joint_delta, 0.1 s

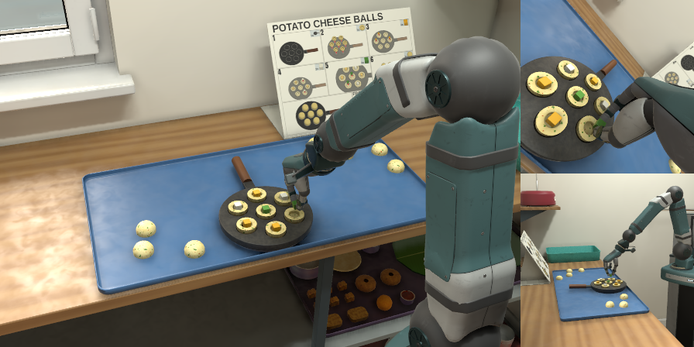R joints 34 6 130 7 -3, 449 -249 69, -1 -2 -100, 85 -53 0, 3, tips 15 33 124, 16 58 125, 6 44 65. Torso joints 489. Base. Camera -2 562 775, 46 -68 -57, -83 -56 1

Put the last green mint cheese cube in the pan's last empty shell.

R492509510481503497t501506498i501494498m500500500 B500500500
